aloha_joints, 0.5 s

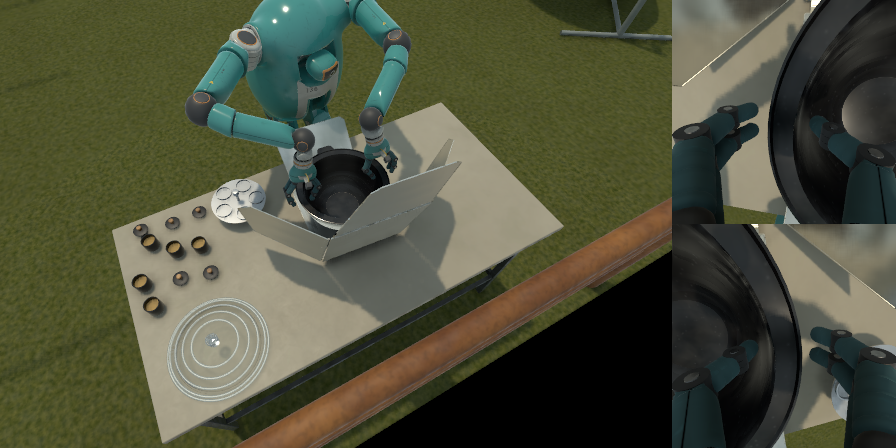R joints 85 75 -81 106 -102 79 -22, 487 -337 156, 12 -19 -97, -30 -94 15, 52, tips 0 -35 145, 12 34 146, -12 34 146. L joints 107 15 -92 58 -91 78 -38, 568 -47 162, 21 13 -97, -23 -96 -18, 51, tips 0 35 146, 12 -33 147, -12 -34 147. Torso joints 468. Base. Camera 1136 -692 1185, -41 32 -85, 61 79 0
[1.870, 0.259, -1.608, 1.008, -1.593, 1.353, -0.667, 0.41, 0.000, 0.035, 0.146, 0.012, -0.033, 0.147, -0.012, -0.034, 0.147, 1.488, 1.318, -1.409, 1.846, -1.772, 1.378, -0.377, 0.41, 0.000, -0.035, 0.145, 0.012, 0.034, 0.146, -0.012, 0.034, 0.146, 0.468, 0.000, 0.000, 0.000]

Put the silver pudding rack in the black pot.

[1.984, 0.535, -1.567, 1.364, -1.469, 1.457, -0.336, 0.41, 0.000, 0.035, 0.146, 0.012, -0.034, 0.147, -0.012, -0.034, 0.147, 1.558, 1.451, -1.364, 1.947, -1.652, 1.442, -0.467, 0.41, 0.000, -0.035, 0.145, 0.012, 0.034, 0.146, -0.012, 0.034, 0.146, 0.468, 0.000, 0.000, 0.000]
